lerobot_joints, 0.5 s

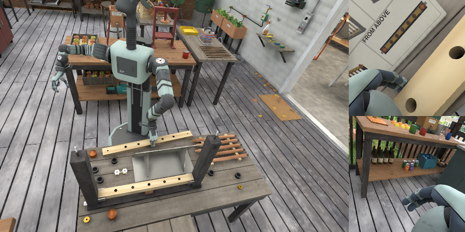R joints 122 134 77 137 68 3 -53, 303 -399 958, 20 45 -87, 91 -41 -1, 61, tips 13 2 105, 20 76 106, 5 76 105, -8 34 55. L joints 81 28 24 114 34 56 24, 303 259 667, -14 -12 -98, -81 -56 18, 59, tips 13 -5 105, 21 -76 105, 5 -76 106, -8 -36 47. Torso joints 746. Base. Camera 1184 486 1814, -73 -7 -68, -23 96 15
{"right_j1.pos": 122.5, "right_j2.pos": 134.3, "right_j3.pos": 76.7, "right_j4.pos": 136.8, "right_j5.pos": 67.9, "right_j6.pos": 3.4, "right_j7.pos": -53.1, "right_grip.pos": 76, "right_thumb_x.pos": 12.6, "right_thumb_y.pos": 2.1, "right_thumb_z.pos": 104.6, "right_index_x.pos": 20.4, "right_index_y.pos": 76.2, "right_index_z.pos": 105.8, "right_middle_x.pos": 5.5, "right_middle_y.pos": 76.0, "right_middle_z.pos": 105.5, "right_ring_x.pos": -8.3, "right_ring_y.pos": 33.8, "right_ring_z.pos": 55.3, "left_j1.pos": 80.7, "left_j2.pos": 28.2, "left_j3.pos": 24.0, "left_j4.pos": 114.3, "left_j5.pos": 34.0, "left_j6.pos": 56.2, "left_j7.pos": 23.9, "left_grip.pos": 73, "left_thumb_x.pos": 13.1, "left_thumb_y.pos": -5.0, "left_thumb_z.pos": 104.5, "left_index_x.pos": 20.7, "left_index_y.pos": -76.4, "left_index_z.pos": 105.4, "left_middle_x.pos": 5.1, "left_middle_y.pos": -76.3, "left_middle_z.pos": 105.5, "left_ring_x.pos": -8.2, "left_ring_y.pos": -35.9, "left_ring_z.pos": 46.5, "t1.pos": 746.1, "forward.pos": 0.0, "left.pos": 0.0, "turn_left.pos": 0.0}

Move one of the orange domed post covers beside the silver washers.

{"right_j1.pos": 122.5, "right_j2.pos": 134.3, "right_j3.pos": 76.7, "right_j4.pos": 136.8, "right_j5.pos": 67.9, "right_j6.pos": 3.4, "right_j7.pos": -53.2, "right_grip.pos": 76, "right_thumb_x.pos": 12.6, "right_thumb_y.pos": 2.0, "right_thumb_z.pos": 104.6, "right_index_x.pos": 20.4, "right_index_y.pos": 76.3, "right_index_z.pos": 105.8, "right_middle_x.pos": 5.4, "right_middle_y.pos": 76.2, "right_middle_z.pos": 105.5, "right_ring_x.pos": -8.2, "right_ring_y.pos": 33.8, "right_ring_z.pos": 55.4, "left_j1.pos": 92.9, "left_j2.pos": 35.8, "left_j3.pos": 19.2, "left_j4.pos": 127.0, "left_j5.pos": 30.8, "left_j6.pos": 58.9, "left_j7.pos": 18.6, "left_grip.pos": 95, "left_thumb_x.pos": 13.1, "left_thumb_y.pos": 4.4, "left_thumb_z.pos": 104.5, "left_index_x.pos": 19.7, "left_index_y.pos": -84.7, "left_index_z.pos": 105.4, "left_middle_x.pos": 5.2, "left_middle_y.pos": -83.4, "left_middle_z.pos": 105.7, "left_ring_x.pos": -8.2, "left_ring_y.pos": -33.6, "left_ring_z.pos": 54.1, "t1.pos": 746.6, "forward.pos": 0.0, "left.pos": 0.0, "turn_left.pos": 0.0}
